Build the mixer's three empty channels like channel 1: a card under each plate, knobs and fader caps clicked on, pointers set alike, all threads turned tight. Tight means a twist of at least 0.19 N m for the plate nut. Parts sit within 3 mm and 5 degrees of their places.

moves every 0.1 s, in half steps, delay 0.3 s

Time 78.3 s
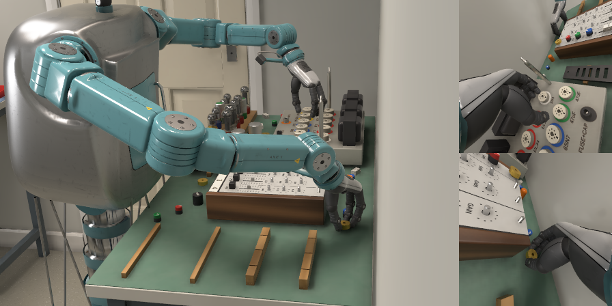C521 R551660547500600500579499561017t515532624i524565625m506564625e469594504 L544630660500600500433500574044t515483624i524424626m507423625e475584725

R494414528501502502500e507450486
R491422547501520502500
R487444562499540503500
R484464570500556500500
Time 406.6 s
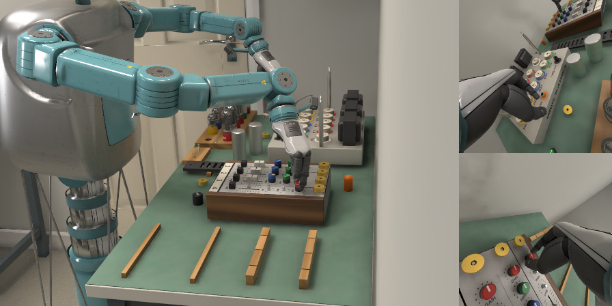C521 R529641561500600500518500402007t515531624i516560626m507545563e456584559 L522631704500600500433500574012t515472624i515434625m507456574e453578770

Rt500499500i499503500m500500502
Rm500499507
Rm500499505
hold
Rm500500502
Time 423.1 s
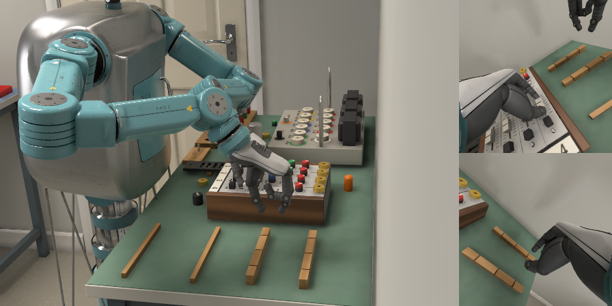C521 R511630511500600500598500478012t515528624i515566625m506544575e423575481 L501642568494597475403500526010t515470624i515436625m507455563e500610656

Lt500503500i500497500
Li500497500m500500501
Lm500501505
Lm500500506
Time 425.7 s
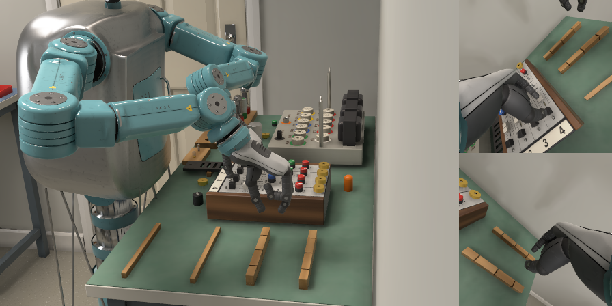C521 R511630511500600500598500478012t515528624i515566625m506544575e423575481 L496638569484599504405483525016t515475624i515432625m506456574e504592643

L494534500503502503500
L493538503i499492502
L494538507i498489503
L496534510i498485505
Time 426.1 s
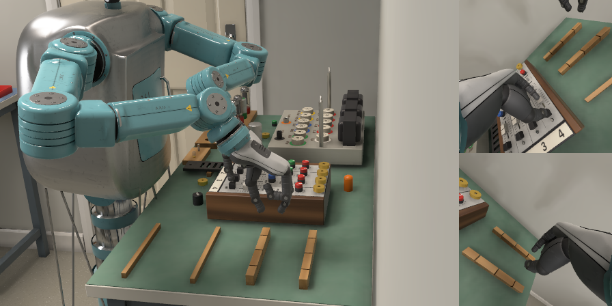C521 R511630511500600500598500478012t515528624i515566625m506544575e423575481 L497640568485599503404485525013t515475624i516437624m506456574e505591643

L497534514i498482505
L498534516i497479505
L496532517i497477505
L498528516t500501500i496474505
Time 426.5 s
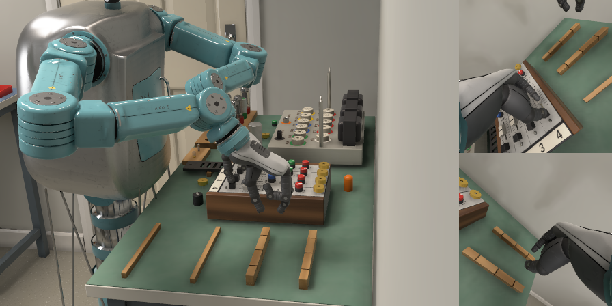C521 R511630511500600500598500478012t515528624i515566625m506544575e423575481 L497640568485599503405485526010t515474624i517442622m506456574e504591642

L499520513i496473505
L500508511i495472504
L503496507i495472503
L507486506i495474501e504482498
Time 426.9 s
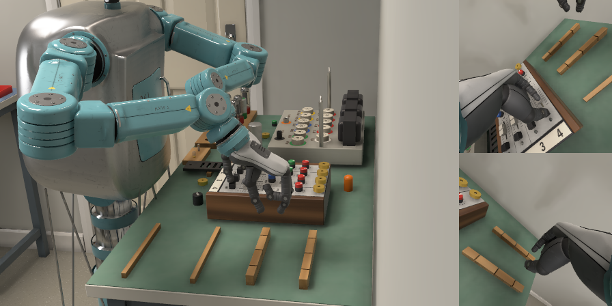C521 R511630511500600500598500478012t515528624i515566625m506544575e423575481 L496640568485599502405485526012t515475624i517440623m506456574e505591643

L505482502e507470497
L500478500i500503499e507468497
L497482499i503516499e506478498
Li503518499
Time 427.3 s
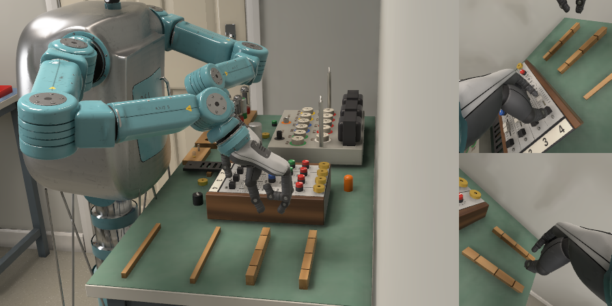C521 R511630511500600500598500478012t515528624i515566625m506544575e423575481 L496638570484599504405483526024t515476624i513416627m506456574e505589643

Lt500499500i502512499
hold
hold
L505500522500506500500t500501500i500502500
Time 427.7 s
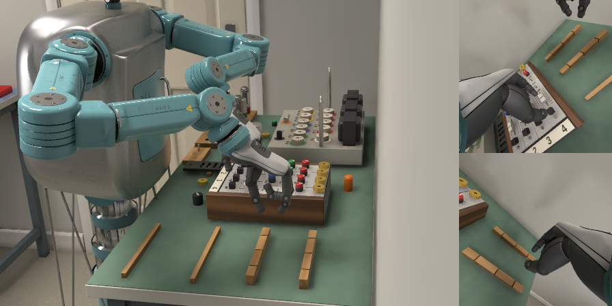C521 R511630511500600500598500478012t515528624i515566625m506544575e423575481 L496634569483599504405483525020t515476624i514425626m506456574e506585642

L508500546500516500500t500496499i500506499m500500499
L513500573499526498500t500499500i500502500m500501500
L516502591499532498500t500496499i500504499
L519502603499536498500t500501500i500498500m500500501e525488626
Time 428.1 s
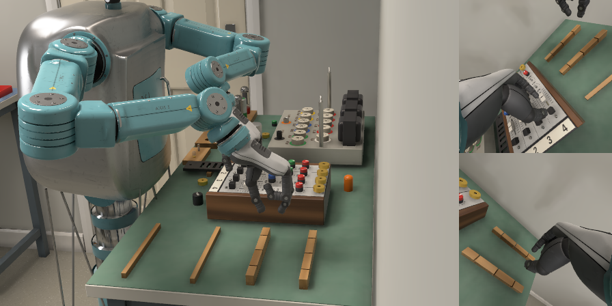C521 R511630511500600500598500478012t515528624i515566625m506544575e423575481 L496634571484599505405483527017t515475624i515430625m506456574e507585644

L519500609499538498500e514482637
L518500612499538498500t500502501e500484645
L520500611499538498500e484484648
L520500611499538498500e467480648
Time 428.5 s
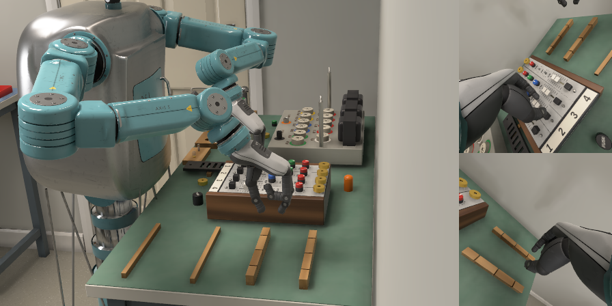C521 R511630511500600500598500478012t515528624i515566625m506544575e423575481 L500634589487599507413485548012t515473624i515434625m507457574e513584666

L520500611499538498500e449478647
L520500611497538499500e433476641
L520502611497538499500e419476629
L520502611497540499500e410474616
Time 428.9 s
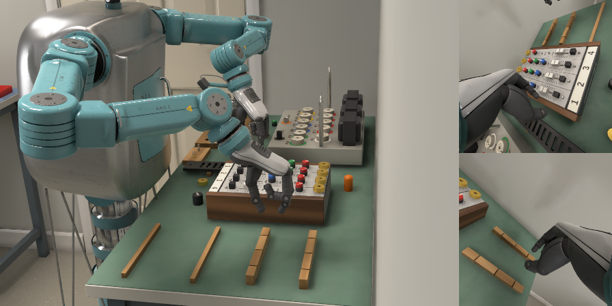C521 R511630511500600500598500478012t515528624i515566625m506544575e423575481 L505634613491599509430487570015t515475625i515432625m507456575e510580697

L520500611499540498500e405474600
L521500613499538498500e405478583
L523500612497538499500
L522500610497540499500
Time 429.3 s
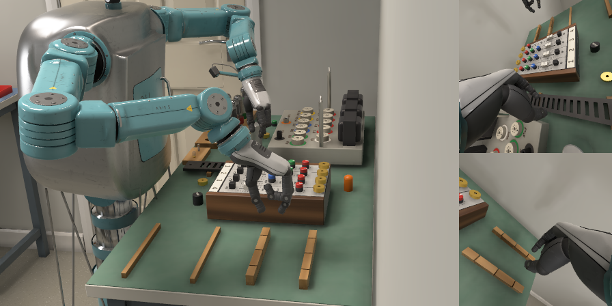C521 R511630511500600500598500478012t515528624i515566625m506544575e423575481 L509634637495599509453490588015t515475625i515432625m507456575e494575726

L520500611497542499500
L518500612498542501500
L518500612498540501500
L519500609497540499500
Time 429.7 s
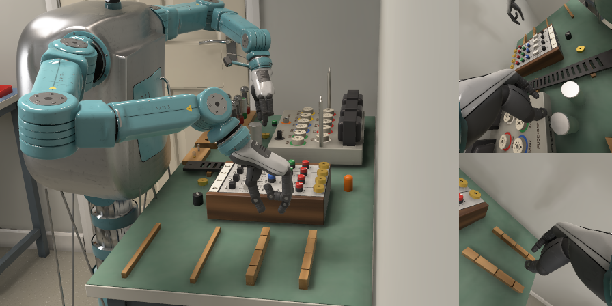C521 R511630511500600500598500478012t515528624i515566625m506544575e423575481 L514634660498600507479492597015t515475625i515432625m507456575e475571740

L519502609498540501500
L520502611498540501500
L520502611498540501500
L520506611498542501500
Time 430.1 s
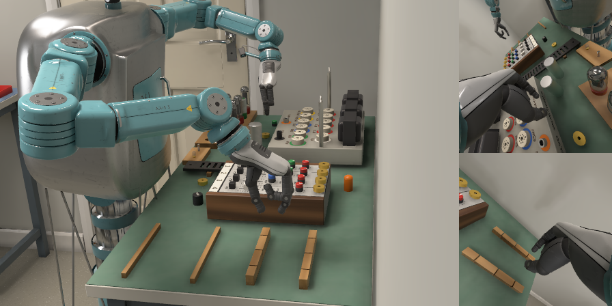C521 R511630511500600500598500478012t515528624i515566625m506544575e423575481 L518634684501600505508495600015t515475625i515432625m507456575e466570744

L521514606501542502500
L519532598501540502500e545508479
L517552586501538502500
L513564562501534502500
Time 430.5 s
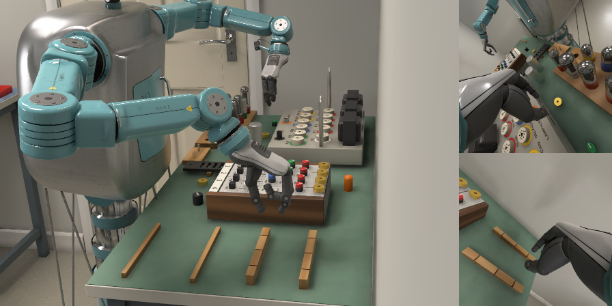C521 R511630511500600500598500478012t515528624i515566625m506544575e423575481 L523634708501600501536498593015t515475625i515432625m507456575e468571744

L506570534501530502500
L504560514503522501500
L502544506503512501500
L501524502
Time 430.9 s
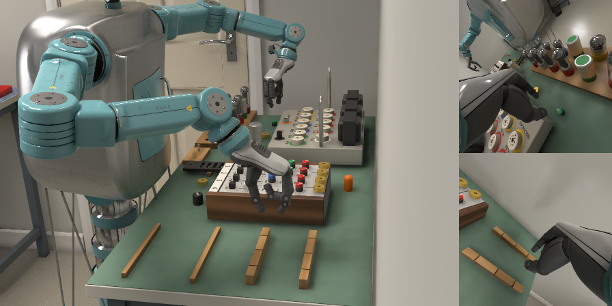C521 R511630511500600500598500478012t515528624i515566625m506544575e423575481 L526644726500600499559500581015t515475625i515432625m507456575e478574738

L500508500502502499500
hold
hold
L494510502
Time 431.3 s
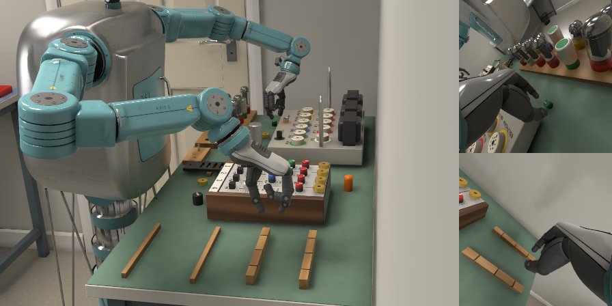C521 R511630511500600500598500478012t515528624i515566625m506544575e423575481 L527653728500600500567501574015t515475625i515432625m507456575e483578734

L492520506
L493524505
L498520501
L500512500
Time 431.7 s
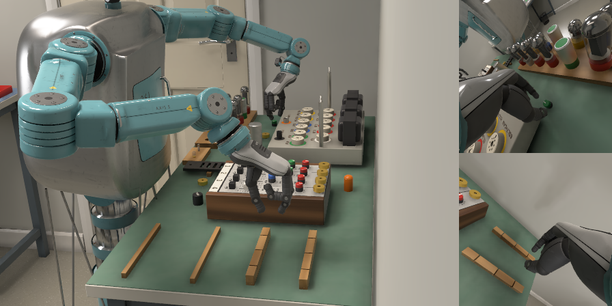C521 R511630511500600500598500478012t515528624i515566625m506544575e423575481 L526654728500600500568500573015t515475625i515432625m507456575e483578735

L500504500
hold
hold
Lt500496500i500501501
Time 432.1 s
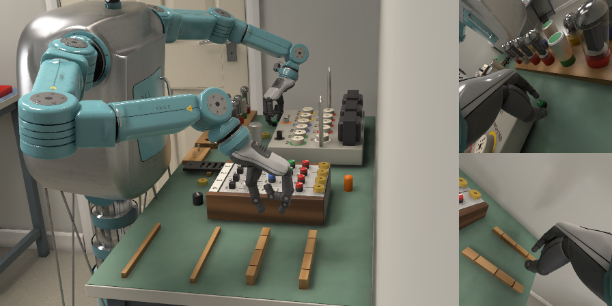C521 R511630511500600500598500478012t515528624i515566625m506544575e423575481 L525658729500600500568500574015t515475625i515432625m507456575e483580734

Lt500494500i500504501
Lt500494500i500505500
Lt500495500i500507500
Lt500495500i501507500
Lt500495500i501506500
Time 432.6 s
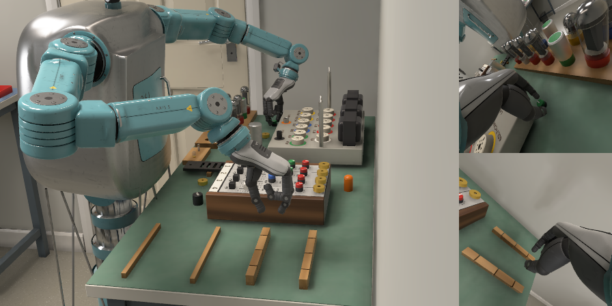C521 R511630511500600500598500478012t515528624i515566625m506544575e423575481 L525658729500600500568500574010t515471625i515434626m507456575e483580734

Lt500498499i500504499
Lt501494497i501507497m500500498
Lt501489496i502511496m500500497
Lt501487496i502512496m500500497
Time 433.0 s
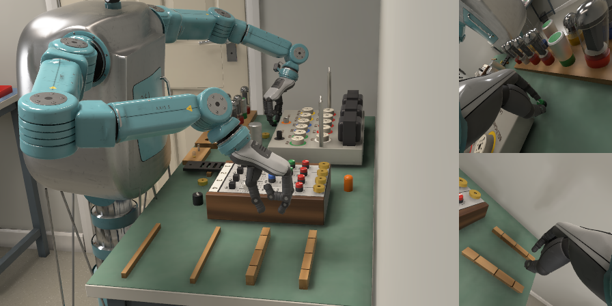C521 R511630511500600500598500478012t515528624i515566625m506544575e423575481 L525658729500600500568500574004t515467625i516439626m507456575e483580734

Lm500500497
Lm500500497
Lm500500497
Lm500500497
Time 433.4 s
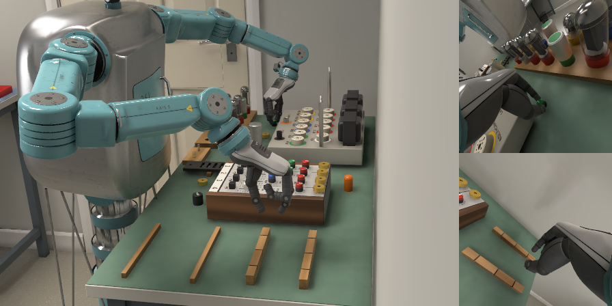C521 R511630511500600500598500478012t515528624i515566625m506544575e423575481 L525658729500600500568500574003t515467624i516440625m507456572e483580734

hold
L500496500m500500497
L500478500500496500500
L500456496500492500500m500500497
L500434478500484500500
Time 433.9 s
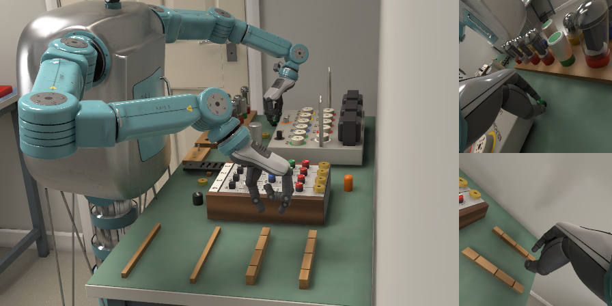C521 R511630511500600500598500478012t515528624i515566625m506544575e423575481 L525658729500600500568500574003t515466624i516440626m507456568e483580734

L498424460500476500500m500499497
L498432434500472500500
L498448412498470501500
L498468397498468501500
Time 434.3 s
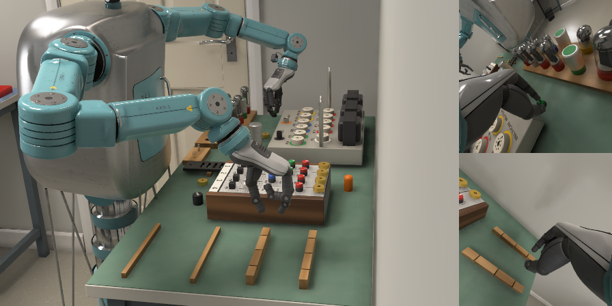C521 R511630511500600500598500478012t515528624i515566625m506544575e423575481 L525648726500600501561499579003t515466624i516440626m507456564e480576737

L498482390498468501500
L498490390498468501500e499490503
L499494390498468501500
L499494388497468499500
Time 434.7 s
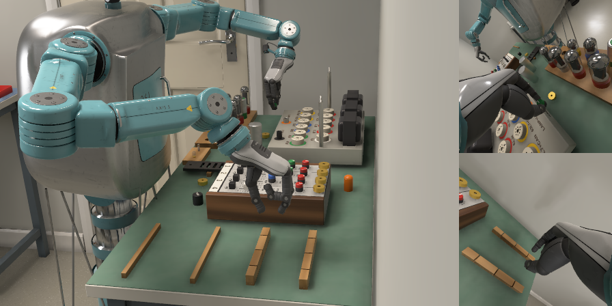C521 R511630511500600500598500478012t515528624i515566625m506544575e423575481 L525638707500600501542499591004t515466624i516440626m507455563e473572741

L497494389498470501500
L499494388498470501500
L499494388499468498500
L499494388499468498500
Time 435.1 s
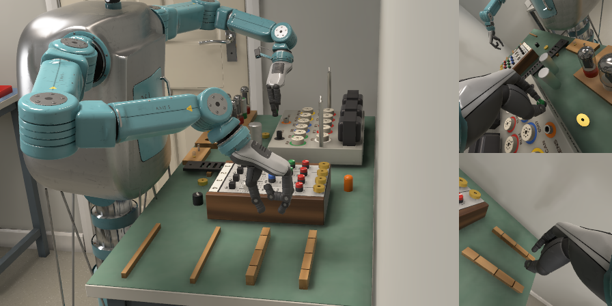C521 R511630511500600500598500478012t515528624i515566625m506544575e423575481 L524636683500600501520499598004t515466624i516440626m507455563e473571741

L499494388497470499500
L499494388498470501500e556496462
L499494390498468501500e564492450
L499492390500468500500
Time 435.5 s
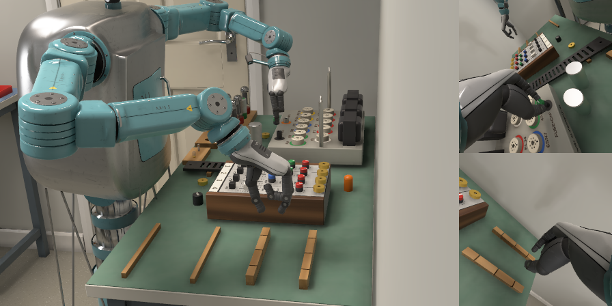C521 R511630511500600500598500478012t515528624i515566625m506544575e423575481 L523634659500600501497499600004t515466624i516440626m507455563e480572737

L497494389500468500500
L497492389497468499500
L498492390497468499500
L498492390500468500500
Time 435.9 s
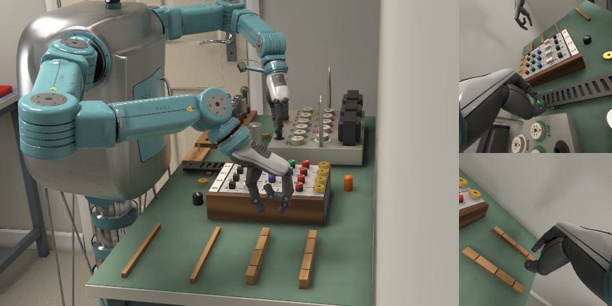C521 R511630511500600500598500478012t515528624i515566625m506544575e423575481 L523633635500600501475499597004t515466624i516440626m507455563e493571727

L499494390500468500500
L499492390497468499500e545508384
L498492390497468499500
L498492390500468500500
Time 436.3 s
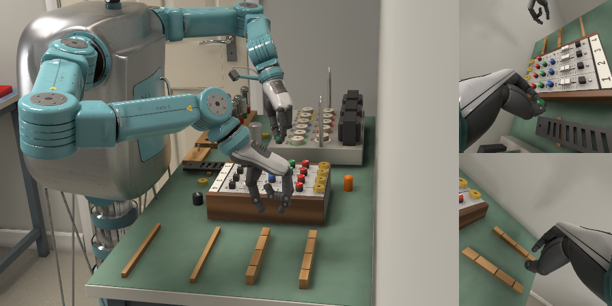C521 R511630511500600500598500478012t515528624i515566625m506544575e423575481 L522631612500600501454499589004t515466624i516440626m507455563e507573708

L498494390500468500500
L498498390499468498500
L497504395499470498500e491508380
L498516412499474498500e485508396
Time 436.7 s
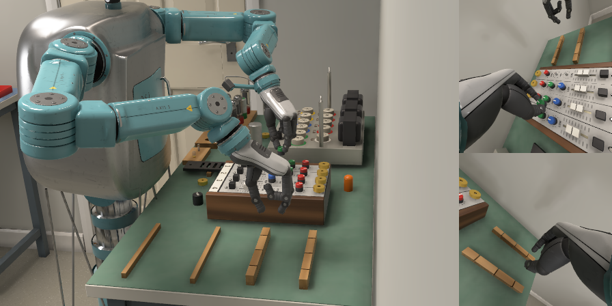C521 R511630511500600500598500478012t515528624i515566625m506544575e423575481 L522630588499600501434499575004t515466624i516440626m507455563e514575683

L499526431500480500500e481514419
L501534461500486500500e484520450
L501532482497490499500e490518476
L500520496
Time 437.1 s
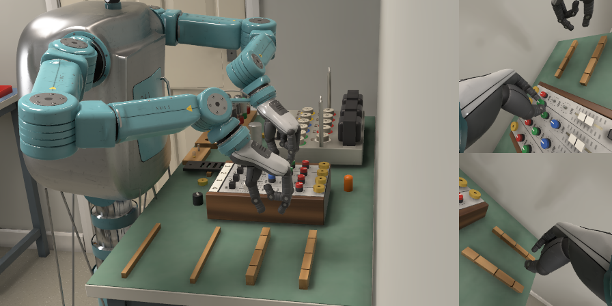C521 R511631511500600500598500478012t515528624i515566625m506544575e423575481 L521632567500600501420499560004t515466624i516440626m507455563e513577657

L500508500
hold
Lt502489496
hold
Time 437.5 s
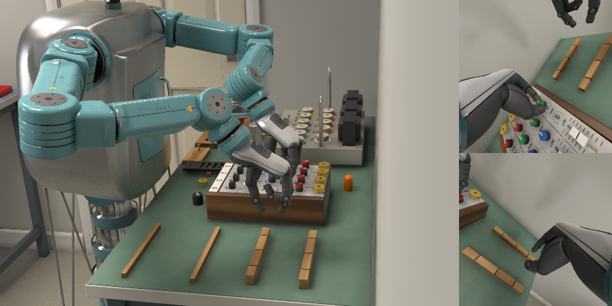C521 R511630511500600500598500478012t515528624i515566625m506544575e423575481 L521637563500600500417500555004t515466624i516440626m507455563e510580650

hold
L499502503
L497506503
L499508503
L500508500
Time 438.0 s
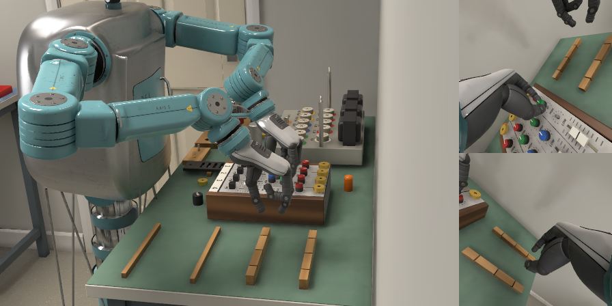C521 R511630511500600500598500478012t515528624i515566625m506544575e423575481 L521637563500600500417500555004t516466624i516440626m507455563e510580650

L500508500
L500508500
L500512500
L498514501
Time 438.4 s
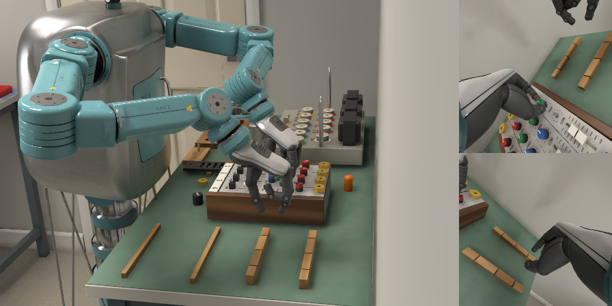C521 R511630511500600500598500478012t515528624i515566625m506544575e423575481 L521638564500600500417500555004t516466624i516440626m507455563e510581650

hold
L500502500
L500502500
hold
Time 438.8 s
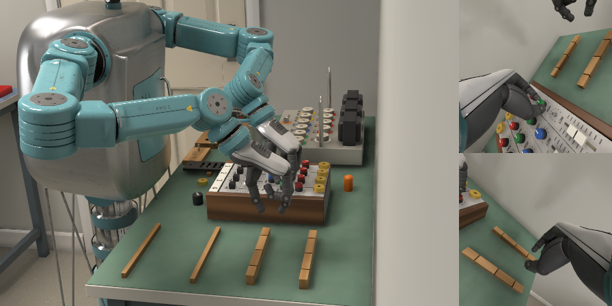C521 R511630511500600500598500478012t515528624i515566625m506544575e423575481 L521641564500600500417500555004t516466624i516440626m507455563e510582650

hold
L500502500500502500500
L500502500500506500500
hold
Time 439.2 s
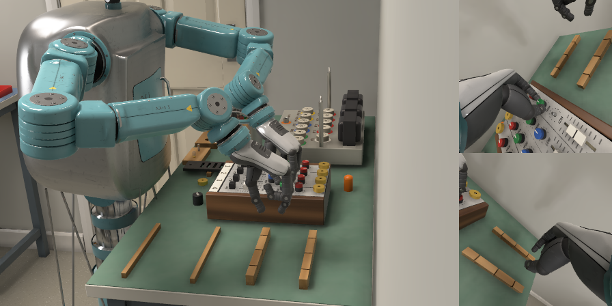C521 R511630511500600500598500478012t515528624i515566625m506544575e423575481 L521641564500600500417500555004t516466624i516440626m507455563e510583650

hold
Lt500492498i501509497
Lt500497499i500503499
Lt500501500i500499500
